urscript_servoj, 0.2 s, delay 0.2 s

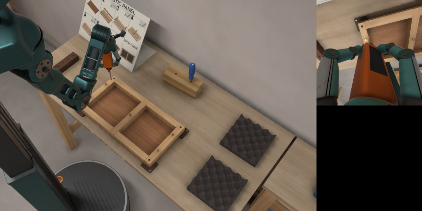R joints -30 13 124 22 -103 155, 378 219 212, -1 -3 -100, -39 -92 3, 39, tips 0 -24 151, 25 14 152, -27 16 152. Torso joints 830. Base. Camera 101 -745 1351, 26 48 -84, 87 -48 0
servoj([-0.5295, 0.2271, 2.1557, 0.3923, -1.8004, 2.7098])
rq_move(187)
set_thumb([0.000, -0.024, 0.151])
set_index([0.025, 0.014, 0.152])
set_middle([-0.027, 0.016, 0.152])
set_torso([0.830])
set_base([0.000, 0.000, 0.0000])

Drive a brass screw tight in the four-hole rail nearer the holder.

servoj([-0.5934, 0.1763, 2.1897, 0.4009, -1.7901, 2.7052])
rq_move(212)
set_thumb([0.000, -0.001, 0.140])
set_index([-0.016, -0.003, 0.126])
set_middle([0.014, -0.001, 0.126])
set_base([0.000, 0.000, 0.0002])
